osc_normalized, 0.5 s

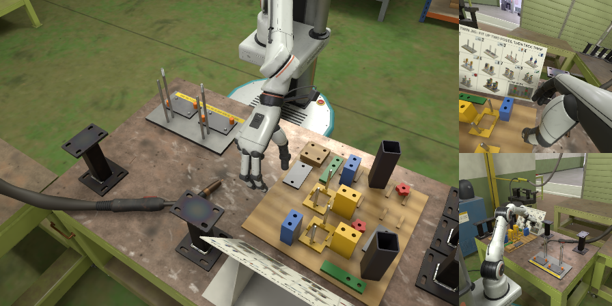R 768 396 181, 5 33 -94, 98 -22 -2, 74, tips 21 18 177, 33 114 178, 9 114 178, -14 57 94, -30 55 85. Base. Camera 1315 675 981, -52 -40 -76, -56 82 -5

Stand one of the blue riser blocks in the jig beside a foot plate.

[0.260, 0.494, -0.227, 0.074, -0.028, 0.289, -0.09, 0.000, 0.000, 0.000, 0.000, 0.000, 0.000, 0.000, 0.000, 0.000, 0.000, 0.000, 0.000, 0.000, 0.000, 0.000, 0.000, 0.000, 0.000]
